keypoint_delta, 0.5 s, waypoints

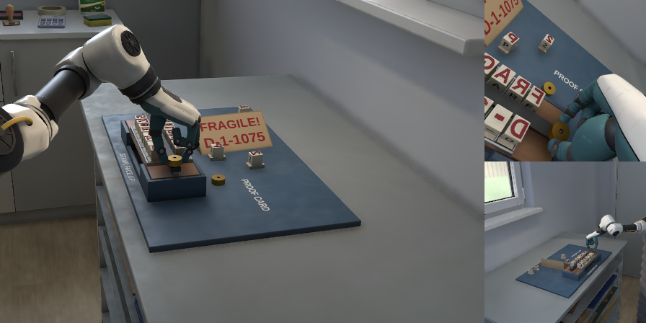R -94 463 1044, 0 100 0, 95 0 31, 12, tips 16 27 125, 16 63 126, 7 45 69, -10 42 61, -22 40 56. Base. Camera 548, 2 41 91, 100 -5 0

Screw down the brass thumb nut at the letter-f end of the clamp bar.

R499500500496499498505499501t488500500i513501500m500500499r500500500l500500499 B500500500
